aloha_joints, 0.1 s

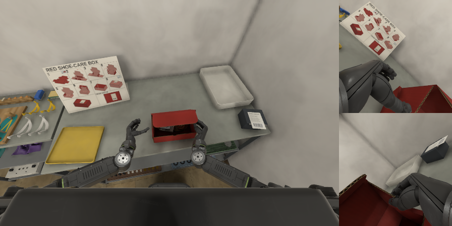R joints 3 32 -59 98 105 66 18, 462 -139 131, 89 46 -4, 46 -89 -2, 0, tips 13 33 104, 18 45 106, 3 46 107, -11 45 103, -23 40 92. L joints 1 47 -58 111 113 50 16, 436 144 145, 70 -70 -14, -69 -72 11, 65, tips 13 5 103, 15 -74 106, 4 -72 106, -11 -74 102, -24 -75 92. Torso joints 855. Base. Head 0 56. Camera 122 2 713, 56 0 -83, 0 -100 0
[0.025, 0.818, -1.017, 1.939, 1.973, 0.871, 0.274, 0.81, 0.013, 0.005, 0.103, 0.015, -0.074, 0.106, 0.004, -0.072, 0.106, -0.011, -0.074, 0.102, -0.024, -0.075, 0.092, 0.059, 0.559, -1.023, 1.706, 1.828, 1.151, 0.311, 0.00, 0.013, 0.033, 0.104, 0.018, 0.045, 0.106, 0.003, 0.046, 0.107, -0.011, 0.045, 0.103, -0.023, 0.040, 0.092, 0.855, 0.000, 0.000, 0.000, -0.001, 0.977]

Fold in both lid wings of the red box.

[0.157, 0.914, -1.024, 1.912, 2.195, 0.596, 0.262, 1.00, 0.013, 0.013, 0.102, 0.018, -0.087, 0.105, 0.004, -0.090, 0.105, -0.011, -0.089, 0.103, -0.023, -0.085, 0.087, 0.061, 0.560, -1.025, 1.703, 1.828, 1.146, 0.316, 0.00, 0.014, 0.053, 0.096, 0.017, 0.036, 0.102, 0.004, 0.038, 0.103, -0.011, 0.043, 0.102, -0.023, 0.040, 0.092, 0.855, 0.000, 0.000, 0.000, 0.002, 0.976]
